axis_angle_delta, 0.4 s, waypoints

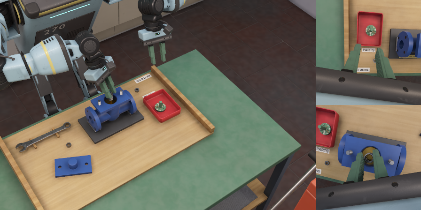R 531 -38 173, 38 17 -91, 42 -91 1, 19. L 515 179 216, 38 -6 -92, -17 -99 -1, 30. Base. Camera 1468 -558 1341, -52 41 -75, 57 82 5

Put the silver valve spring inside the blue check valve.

right position: 0.0 0.0 -1.0; gripper: 1.1
left position: 0.0 0.0 0.0; rotation: -0.47 -0.53 -0.70 0.2
